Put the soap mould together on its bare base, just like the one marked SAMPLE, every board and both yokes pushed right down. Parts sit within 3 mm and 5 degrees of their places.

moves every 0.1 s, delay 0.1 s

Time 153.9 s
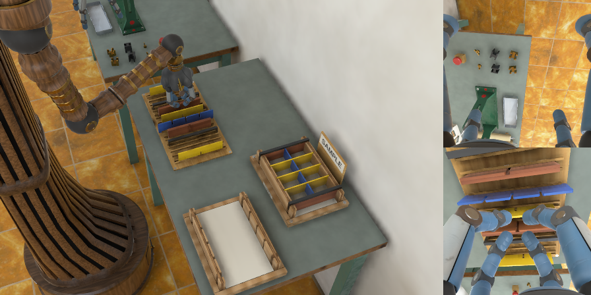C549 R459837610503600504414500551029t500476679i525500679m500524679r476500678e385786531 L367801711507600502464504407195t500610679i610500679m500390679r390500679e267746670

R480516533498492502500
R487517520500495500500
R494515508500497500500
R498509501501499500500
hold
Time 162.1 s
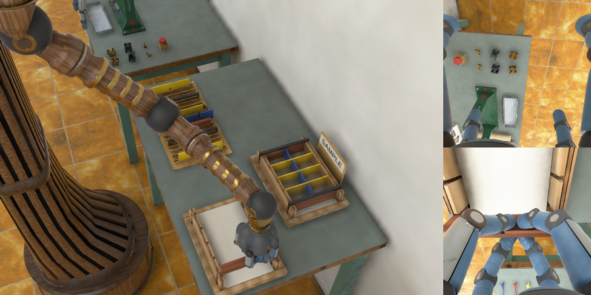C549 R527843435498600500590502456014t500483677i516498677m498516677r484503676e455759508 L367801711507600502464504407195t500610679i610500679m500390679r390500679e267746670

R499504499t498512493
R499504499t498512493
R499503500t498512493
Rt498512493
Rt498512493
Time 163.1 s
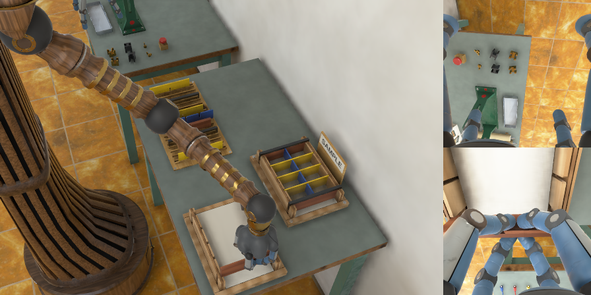C549 R527846435499600501590501456014t500483677i516498677m498516677r484503676e455759507 L367801711507600502464504407195t500610679i610500679m500390679r390500679e267746670

R499513500t498512493
R499516500t498512493
R499516499t498512493
R499514499t498512493
R500510500t498512493
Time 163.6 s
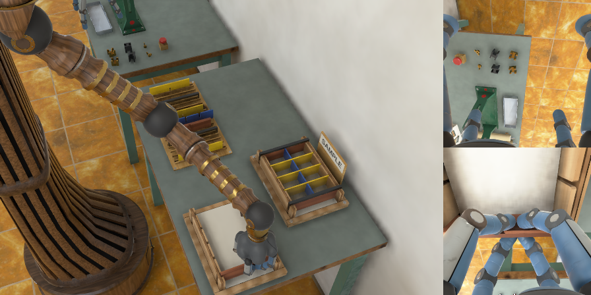C549 R527855435499600501590501456014t500483677i516498677m498516677r484503676e454760504 L368801711507600502464504407195t500610679i610500679m500390679r390500679e267746670

R499505500t498512493
R499503500t498512493
Rt498512493
Rt498512493
Rt498512493
Rt499506497i494504497m504493496r506496497
R499501499t500501500i499500500m500499500r501500500
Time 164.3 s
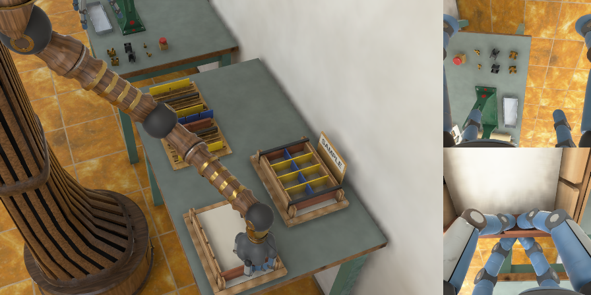C549 R527856435500600501590501456014t500483678i516497677m497516677r484503676e454760503 L367801711507600502464504407195t500610679i610500679m500390679r390500679e267746670

R499500499t500499500i501500500m500501500r499500500
Rt500498500i502501500m501502500r498499500
Rt500498500i503501500m501502500r498499500
Rt500497500i503501500m501503500r497499500
Rt500494500i507502501m502507500r493498501
Rt500493500i508503501m503508500r492497501
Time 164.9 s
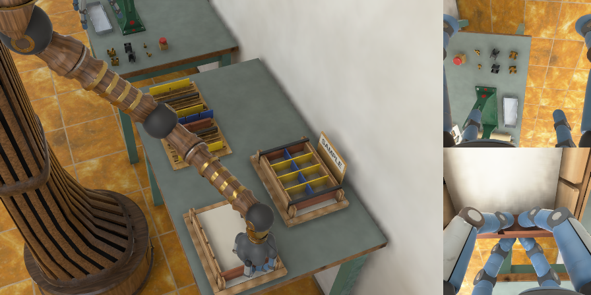C549 R527856435500600501590501456021t500479678i519497677m497519678r480503677e454760504 L367801711507600502464504407195t500610679i610500679m500390679r390500679e267746670

Rt500495501i506502502m502506501r494497502
Rr498498501
R499498500
R499491500
R499482499i500501500e504496507
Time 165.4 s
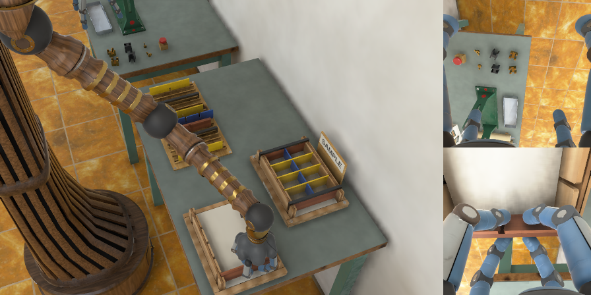C549 R527855435500600501590501456034t500473679i526499679m500526678r474500678e454760504 L367801711507600502464504407195t500610679i610500679m500390679r390500679e267746670

R499471499r500500501
R499465502
R493467515
R487473529500500500500t500503500i498500500m500498500r502500500
R482482539499500498500t500503499i496500498m500497499r504500498
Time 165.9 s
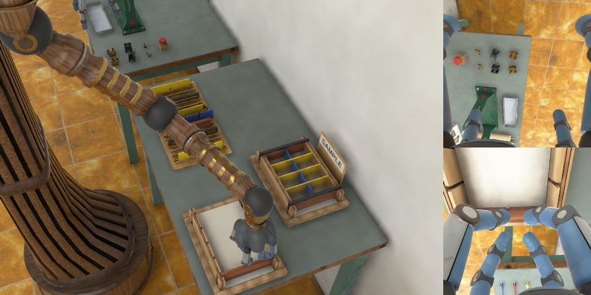C549 R525840440500600501590500456034t500473679i526500679m500526678r474500679e454760511 L368801711507600502465504407195t500610679i610500679m500390679r390500679e267746670

R480490543499500496500t500507497i491500496m500491496r510500495e457527529
R481495541499499495500t500501500i499500500m500499500r501500500e447533514
R482499535499499494500t500499501i502500502e444533501
R484501531499500494500r495500503e443531492
R485501530500500493500e443527483
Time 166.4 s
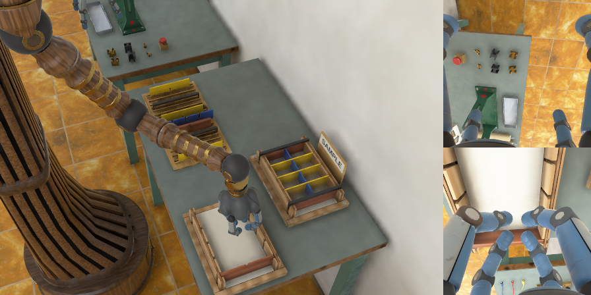C549 R516835461510599497590489457027t500476679i523500678m500523678r477500678e428775524 L367801711507600502464504407195t500610679i610500679m500390679r390500679e267746670

R487501527501499493500e449521481
R489501523501499494500
R490502521501500494500
R490502520501500494500
R489501518501499494500
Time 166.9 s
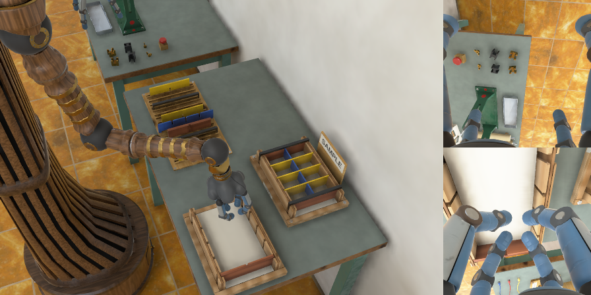C549 R511835476523597495587477457028t500476679i524500679m500524678r476500679e401787514 L367801711507600502464504407195t500610679i610500679m500390679r390500679e267746670

R490500519501499493500
R489500522502499493500e465501446
R487501525503499494500e470498456
R485502527503499494500e473496464
R484502533503499495500e476495469
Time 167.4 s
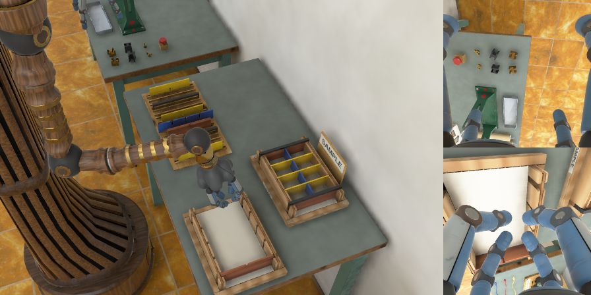C549 R506835489535594495584467458028t500476679i524500679m500524678r476500679e381789489 L367801711507600502464504407195t500610679i610500679m500390679r390500679e267746670

R479501544505499497500
R476501553506498498500
R475501555506498500500
R475501555507498501500e496499494
R475500555507498502500e498500499
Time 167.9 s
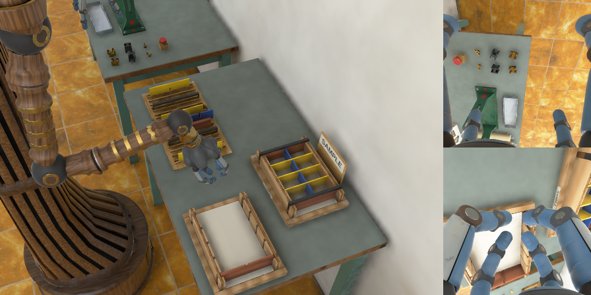C549 R495835517539592504584466457028t500476679i524500679m500524678r476500679e371786478 L367801711507600502464504407195t500610679i610500679m500390679r390500679e267746670

R475500555506498504500e501502510
R476500555504498507500e509505521
R477500555502498511500e518507530
R478499556499499515500e524506541
R478499556497499516500e527505550
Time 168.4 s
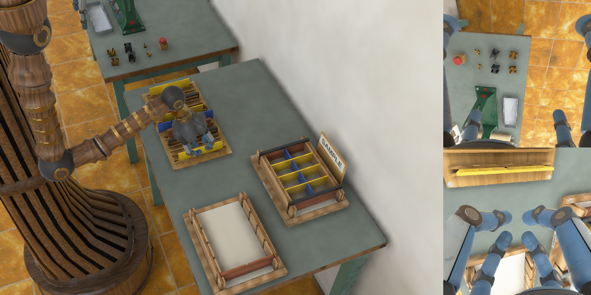C549 R482835548527596511588480457028t500476679i524500679m500524678r476500679e374788485 L367801711507600502464504407195t500610679i610500679m500390679r390500679e267746670

R478500556496499515500
R477502555494499513500
R476504556494500511500
R478509552495500508500
R481515543
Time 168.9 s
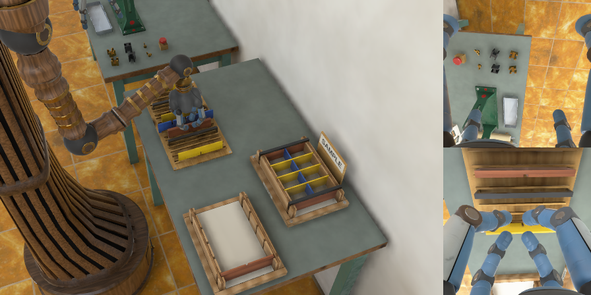C549 R469837580503600502591498459028t500476679i524500679m500524678r476500679e388789511 L367801711507600502464504407195t500610679i610500679m500390679r390500679e267746670

R485518532499500502500
R492517516
R497513506
hold
hold
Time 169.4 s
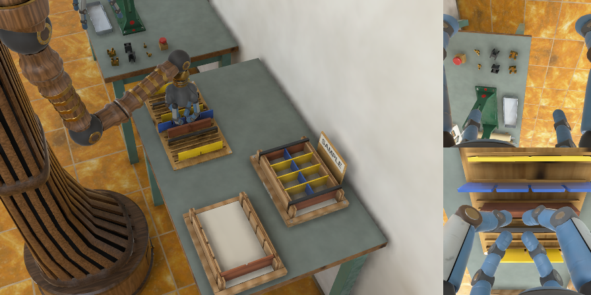C549 R464846593500600499591500459028t500476679i524500679m500524678r476500679e390788520 L367801711507600502464504407195t500610679i610500679m500390679r390500679e267746670

hold
hold
R499506498
R500513498
R500518498
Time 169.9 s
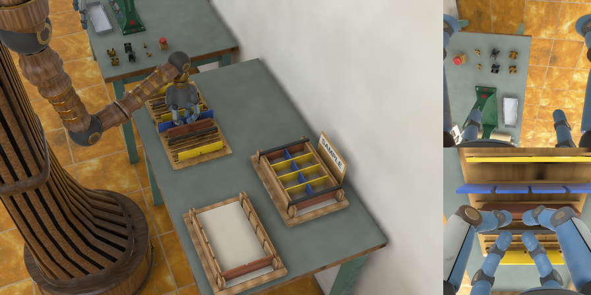C549 R464848592500600500591500459028t500476679i524500679m500524678r476500679e390788520 L367801711507600502464504407195t500610679i610500679m500390679r390500679e267746670

R499520499
R499519499
R499517499t500503500i497500500m500499501r503500500
R499512499t500505500i494500500m500496501r506500500
R499507498t500505500
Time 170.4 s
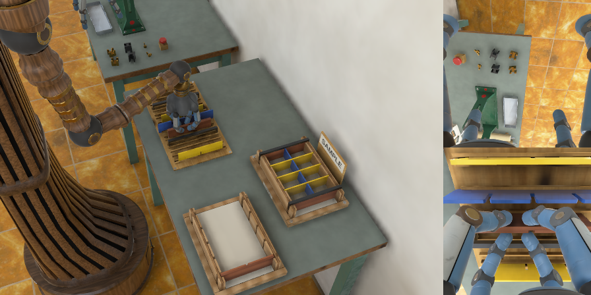C549 R464858593500600500591500459027t500477679i523500679m500524679r477500679e390788519 L367801711507600502464504407195t500610679i610500679m500390679r390500679e267746670

R500503498t500505500i494500500m500494500r506500500
Rt500501500i499500499m500494499r501499499
Rt500503498i494500497m501495497r506499497
Rt500508495i488501493m501489493r513499493
Rt500512493i481501490m501484490r519499490
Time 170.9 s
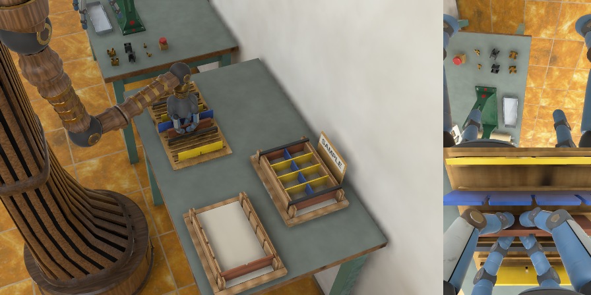C549 R464860592500600500591500459019t500481679i519499679m499519679r480501679e390788519 L367801711507600502464504407195t500610679i610500679m500390679r390500679e267746670

Ri482502490m502484491r518498490
Rt500511494i485503491
R499499499i487505492m504486492r516495490
Rr515494491
R499498499i488506493m505486493r515493491
hold
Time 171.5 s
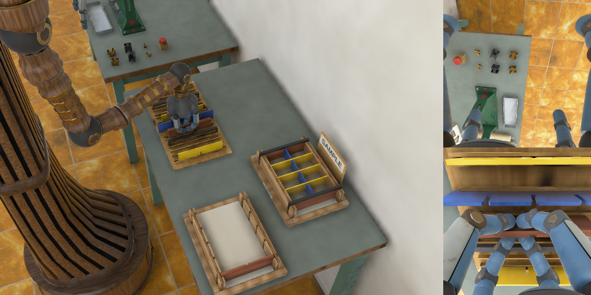C549 R464860592500600500591500459014t500483678i515497677m497517677r484503678e390788519 L367801711507600502464504407195t500610679i610500679m500390679r390500679e267746670

hold
Ri487507492r515492491
hold
R499494499i487508493m506487492r515491491
R499485499
R500470498i487509493r515490491
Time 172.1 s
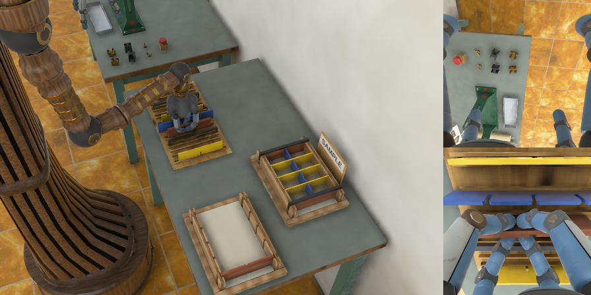C549 R464858592500600500591500459014t500483678i515497677m497517678r484503678e390788519 L367801711507600502464504407195t500610679i610500679m500390679r390500679e267746670

R501454495
R504450486m507487492r515489491
R508456472
R512468458
R515481450i487510492m507487493r515488491
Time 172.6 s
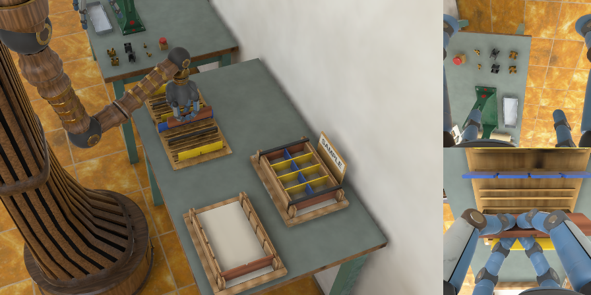C549 R466837586501600500591499459014t500483678i515497678m498517677r484503678e390788517 L367801711507600502464504407195t500610679i610500679m500390679r390500679e267746670

R517492445
R517497444
R516499444t499511494i487511492
R517500445
R517500445
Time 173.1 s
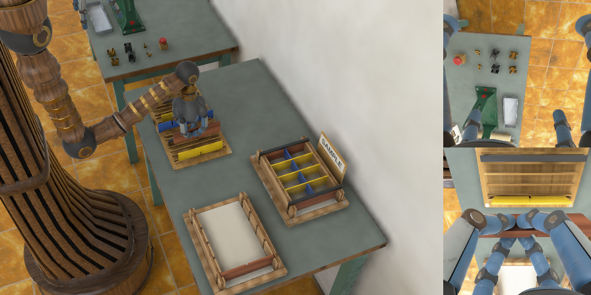C549 R474831557500600501591500459014t500483678i515498678m498517677r484503678e387789507 L367801711507600502464504407195t500610679i610500679m500390679r390500679e267746670

R516499445t499511494i487511492m509486492
R516500445
R516500445
R516500445
R517500445
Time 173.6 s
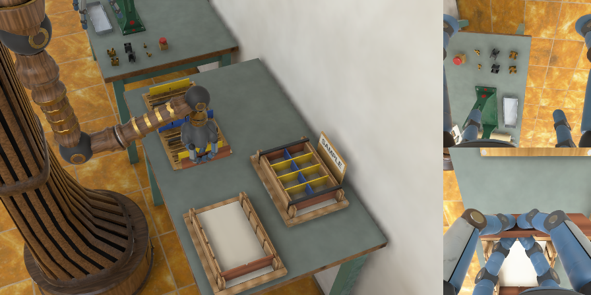C549 R483832527500600501591500459014t500483678i515498678m498517677r484503678e386789502 L367801711508600502464504407195t500610679i610500679m500390679r390500679e267746670

R517502445
R516505446
R515509450
R513513457t499511494m510487493
R509515470
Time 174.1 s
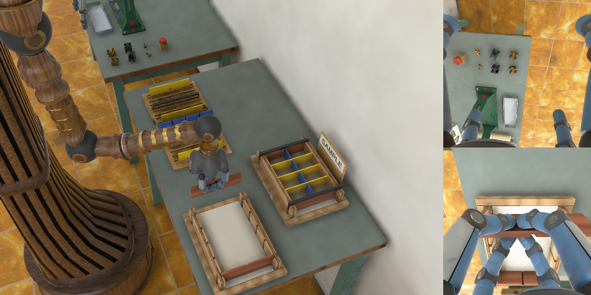C549 R492834497500600501591501459014t500483678i515498678m498517677r484503678e391789504 L367801711508600502464504407195t500610679i610500679m500390679r390500679e267746670

R504514485
R501510495
hold
Rt499511494m510486492
R500500499t499511494
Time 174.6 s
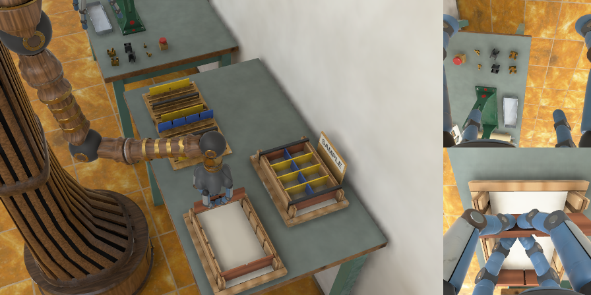C549 R494840489500600500591500459015t500483678i515498678m498517678r484503678e393789504 L367801711507600502464504407195t500610679i610500679m500390679r390500679e267746670

Rt499511494m511486492
R499502499t499511494
R498504499501501498500t499511494
R498505499t499511494
R499505499t499511494
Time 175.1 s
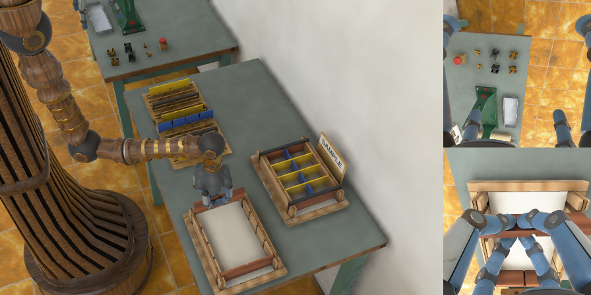C549 R494841489501600500591499459014t500483678i515498678m498517678r484503678e392789503 L368801711507600502464504407195t500610679i610500679m500390679r390500679e267746670

R499505499500500499500t499511494
R499505499t499511494
R500504499t499511494
R500504499t498511494
R500503499t498511494
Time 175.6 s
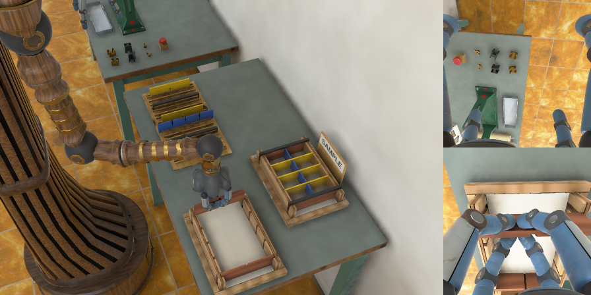C549 R494844489502600500591498458015t500483678i515498678m498517678r484503678e390789502 L367801711507600502464504407195t500610679i610500679m500390679r390500679e267746670

R499501499t498511494
Rt498511494
Rt498511493
Rt498511493
R500502499t498511493
R500505499501500500500t498511494
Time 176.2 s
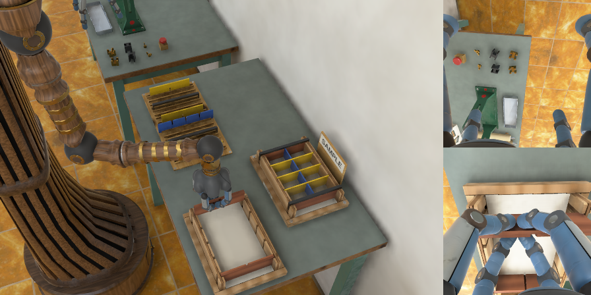C549 R494845489503600500591498458015t500483677i515498678m498517678r484503678e390789502 L367801711507600502464504407195t500610679i610500679m500390679r390500679e267746670

R500510498t498511494
R499514498t498511494
R499516499t498511494
R499517499500500500500t498511494
R499515499t498511494
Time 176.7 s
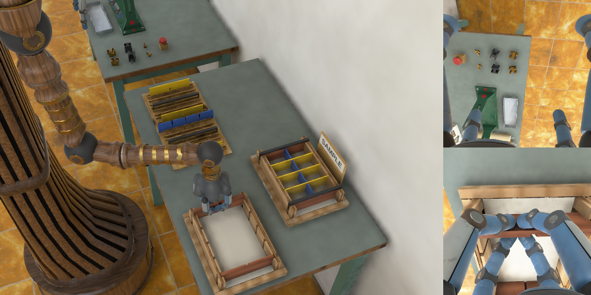C549 R494852489502600501591498458015t500483677i515498678m498517678r484503678e390789502 L367801711507600502464504407195t500610679i610500679m500390679r390500679e267746670

R500510499t498511494
R500506499t498511494
Rt498511493
Rt498511493
Rt498511493
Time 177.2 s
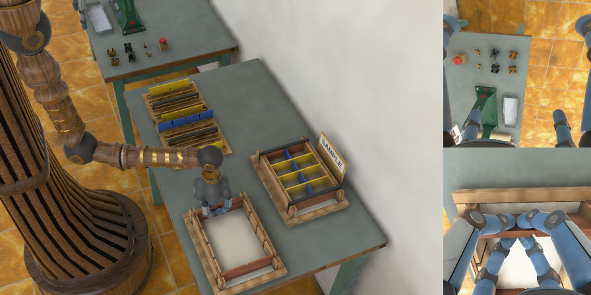C549 R494856489502600501591498458014t500483677i515498677m498517677r484503678e390789502 L367801711508600502464504407195t500610679i610500679m500390679r390500679e267746670

Rt498511494
R499502499t499506497i493504496m504493496r508496496
R499501499t500501500i499500500m500500501r501500500
R499500499t500499500i501500500m500501500r499500500
Rt500498500i502501500m501502500r498499500
Rt500498499i503501499m501502499r498499499
R499500498t500497500i503501500m501503500r497499500
Rt500493500i509502500m502507500r492497500
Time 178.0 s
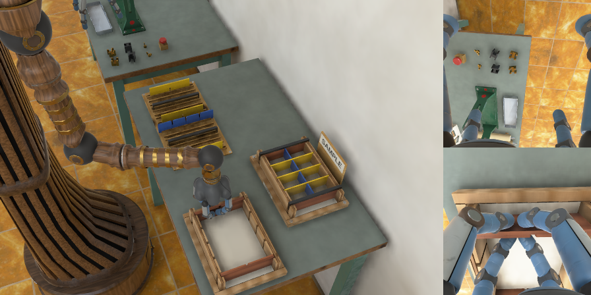C549 R494856489502600501591498458020t500480677i518497677m497519677r481504678e390789502 L367801711507600502464504407195t500610679i610500679m500390679r390500679e267746670

Rt500492501i509502501m502507501r492497501
Rt500496501i507502501m502505501r494498501
Rr498499501
Ri501501501
Rr500499500
hold
R500500499
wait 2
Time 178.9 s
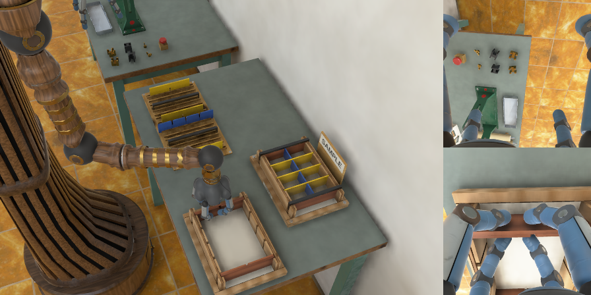C549 R494856489502600501591498458033t500474679i527500679m500526678r474500679e390789502 L367801711507600502464504407195t500610679i610500679m500390679r390500679e267746670

hold
R500492499
R500482499
R499472499
R498466501
R495467513500500499500
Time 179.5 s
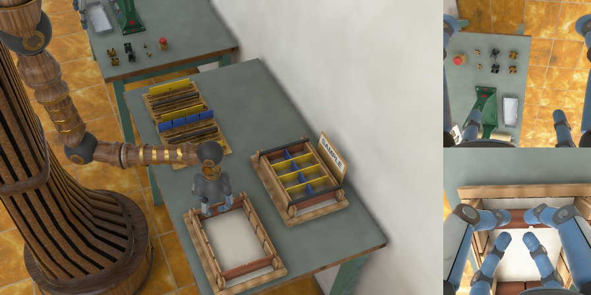C549 R494849489503600501591498458033t500474678i527500679m500526678r474500679e390789502 L367801711507600502464504407195t500610679i610500679m500390679r390500679e267746670

R491473528501500497500t500502500i497500500m500498500r502500500
R487482541501500494500t500504500i495500500m500496500r505500500
R484490550502500490500t500504500
R482496553503500486500t500504500i495500500m500496500r505500500
R482498553505500484500t500501500i498500499m500499499r502500499
